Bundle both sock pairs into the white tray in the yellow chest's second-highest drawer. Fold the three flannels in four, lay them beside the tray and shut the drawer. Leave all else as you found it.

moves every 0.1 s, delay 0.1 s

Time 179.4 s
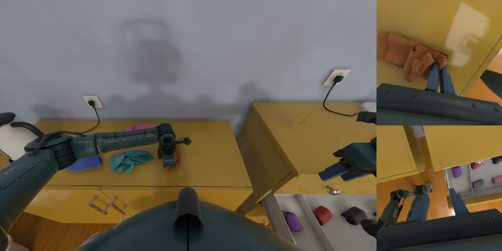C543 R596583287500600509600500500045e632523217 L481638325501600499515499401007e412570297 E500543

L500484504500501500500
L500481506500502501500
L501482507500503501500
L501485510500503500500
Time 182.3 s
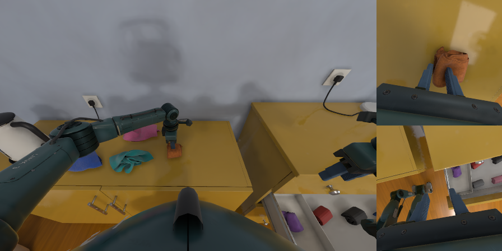C543 R596583287500600509600500500045e632523217 L482633353500600500502500400030e425565304 E500543

L500487499500501500500
L498482497
L497478495501500499500e489488501
L494474491501495499500e483486499
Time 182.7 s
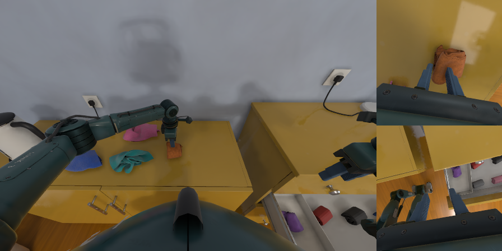C543 R596583287500600509600500500045e632523217 L482628352500600500501500400030e423563304 E500543

L492473488500491500500
L494482492
L498493497499498500500
hold
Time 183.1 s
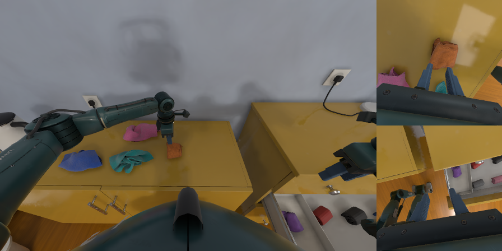C543 R596583287500600509600500500045e632523217 L479618348500600501509501400030e417558304 E500543

hold
hold
hold
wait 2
R485503511499494500500 L487494496500495500500
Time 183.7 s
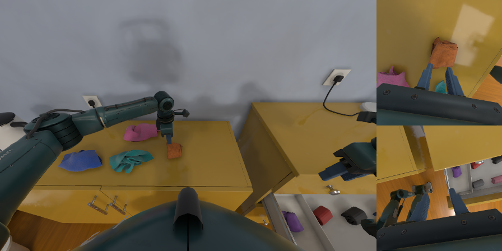C543 R596583287500600509600500500045e632523217 L479618348500600501509501400030e417558304 E500543

R469505523498487499500 L473487492500490500500
R461507528498484499500 L466485491500488500500
R462506528498484499500 L468485490500488500500
R464506527498485499500 L469484489499488500500
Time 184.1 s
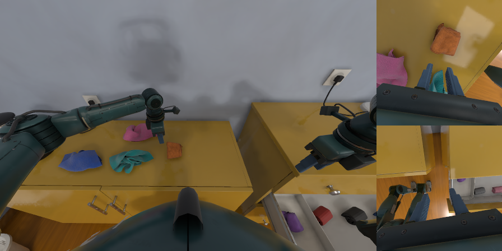C543 R583585296499600506598500519045e636535235 L468613345500600501523501403030e409557300 E500543

R463506527498485500500e482544565 L468484490499488500500
R462507527498484500500e478529558 L468485491499488500500
R461506527499484499500e476514554 L467485490499488500500
R462506527499484499500e477502548 L468485489500488500500
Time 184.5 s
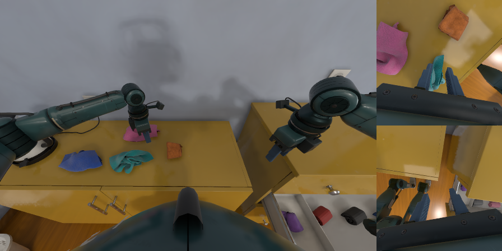C543 R567588308499600503591500541045e629554263 L455607341500600500540500408030e397554294 E500543

R462506527499484499500e476492544 L468484490500488500500
R463507525498484499500e474493540 L469485490499489500500
R462509525498484500509e469500538 L470485491499489500500
R460514523499484500500 L472487491499488500500
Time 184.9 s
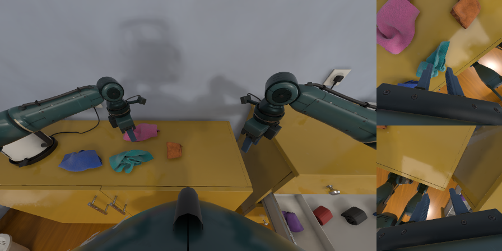C543 R549591320500600500577500563045e615553287 L440599336500600500556500417030e385550283 E500543

R458517521500483500517 L474488492500488501503
R457519519501483500500 L476489493500488501500
R456521518501483501526 L476490493500488500504
R457522517500482501500 L476490493500489500500
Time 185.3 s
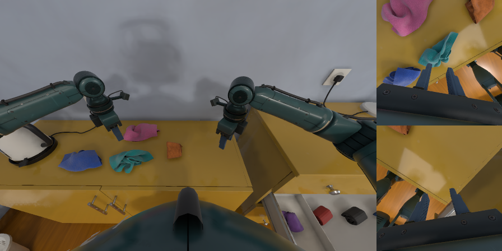C543 R533597327501600500562500579051e603556296 L430595333500600500569500428034e381548278 E500543

R457522517500482500523 L476490493500489500500e490492485
R456522518501483500500 L477490493500488500500e490491484
R456522518501483501514 L477490493500488500503
R456522518500483501500 L477490493500488500500
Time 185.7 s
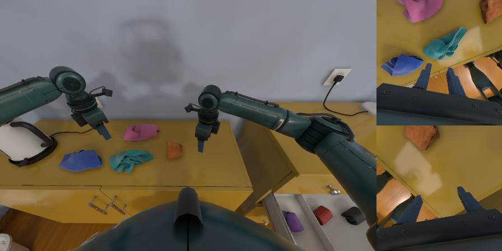C543 R515607334501600500539500592083e585560305 L420590330500600500580500440037e376545270 E500543

R456522518500482501509 L477490493499488500500
R456522518501482500500 L477490494499488500500
R456522518501483501509 L476491494500489500503
R456522517500483501500 L476491493500489500500
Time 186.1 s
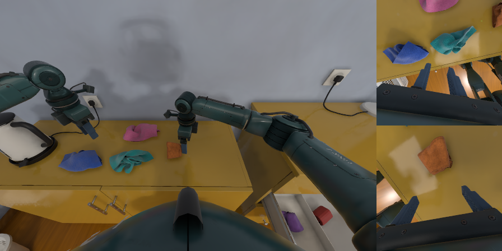C543 R496616342501600500514500599100e566562309 L410586327500600500590500455040e373543264 E500543

R460520516500484501500 L479491493500489500500
R475513510501490500500 L487494496500493500500
R491505504
L500499500
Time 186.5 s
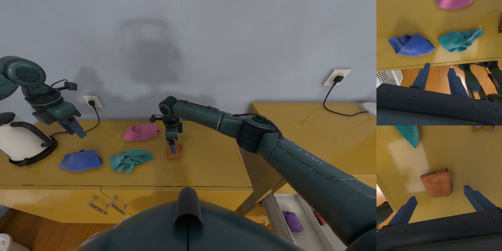C543 R482623347501600500495500600105e546563308 L403583325500600500594500467040e371542258 E500543

R501500500500500501500
hold
hold
R499509500500499500500
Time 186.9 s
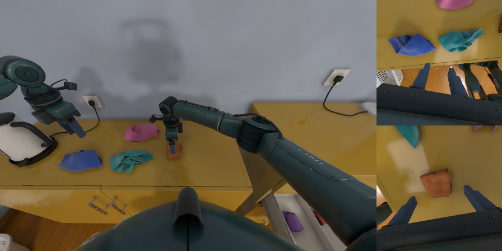C543 R482623347500600500495500600105e546563308 L403583325500600500594500467040e370542258 E500543

R499518499
R498523498500498500500
R498522498500497501500
R499520498
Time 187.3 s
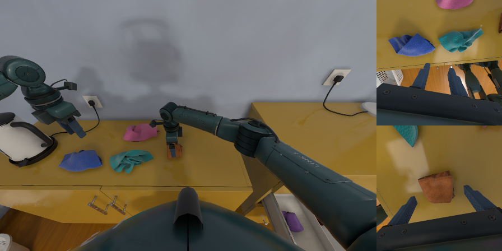C543 R482630346500600500493500600105e545566307 L403583325500600500594500467040e370542258 E500543

R499518499500498500500
R499515499e496503498
R499511499
R500508500
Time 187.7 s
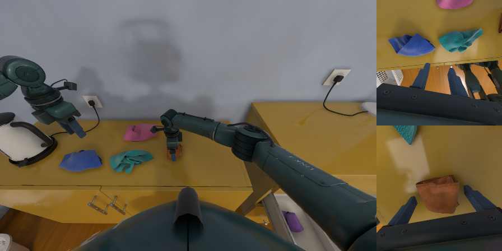C543 R481637346500600500491500600105e543569305 L403583325500600500594500467040e370542258 E500543

R500507500
R500505500
hold
R500500500
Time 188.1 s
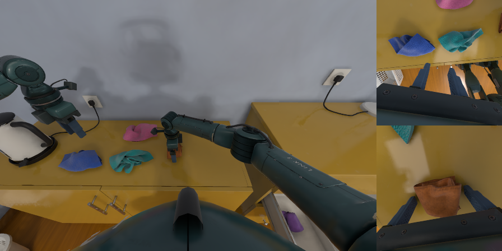C543 R481640346500600500490500600105e542570304 L403583325500600500594500467040e370542258 E500543

hold
R500500500500500500497
hold
R500500500500500500497
hold
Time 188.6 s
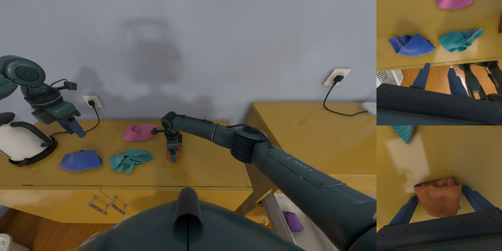C543 R481640346500600500490500600099e542570304 L403583325500600500594500467040e370542258 E500543

R500500500500500500497
hold
R500500500500500500497
hold
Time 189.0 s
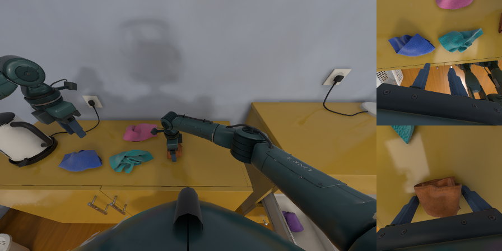C543 R481640346500600500490500600093e542570304 L403583325500600500594500467040e370542258 E500543

R500500500500500500497
hold
R500500500500500500497
hold
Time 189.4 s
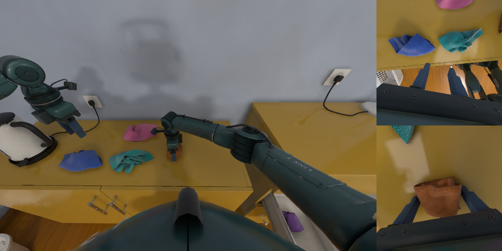C543 R481640346500600500490500600087e542570304 L403583325500600500594500467040e370542258 E500543

R500500500500500500497
hold
R500500500500500500497
hold
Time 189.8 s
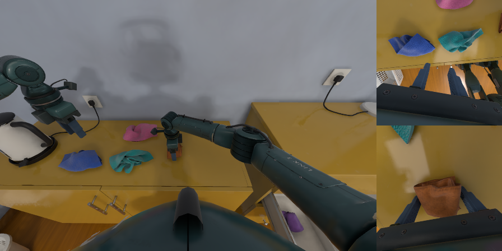C543 R481640346500600500490500600081e542570304 L403583325500600500594500467040e370542258 E500543

R500500500500500500497
hold
R500500500500500500497
hold
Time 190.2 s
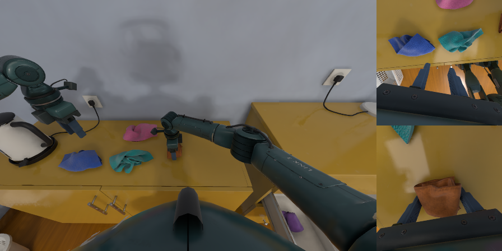C543 R481640346500600500490500600075e542570304 L403583325500600500594500467040e370542258 E500543

R500500500500500500497
hold
R500500500500500500497
hold
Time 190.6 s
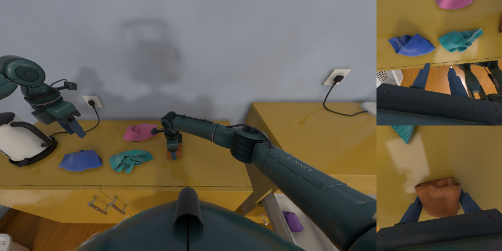C543 R481640346500600500490500600069e542570304 L403583325500600500594500467040e370542258 E500543

R500500500500500500497
hold
R500500500500500500497
hold
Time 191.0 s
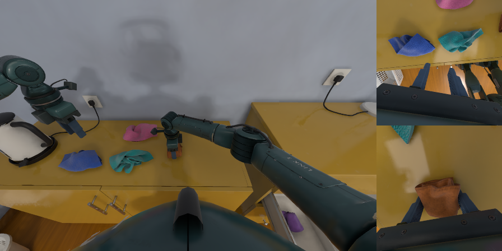C543 R481640346500600500490500600063e542570304 L403583325500600500594500467040e370542258 E500543

R500500500500500500497
hold
R500500500500500500497
hold
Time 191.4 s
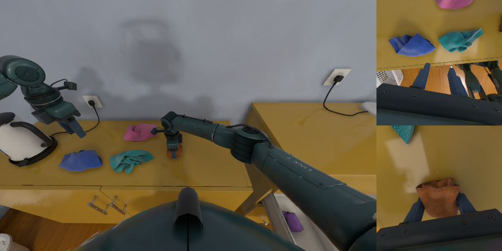C543 R481640346500600500490500600058e542570304 L403583325500600500594500467040e370542258 E500543

R500500500500500500497
hold
R501500500500500500497
hold
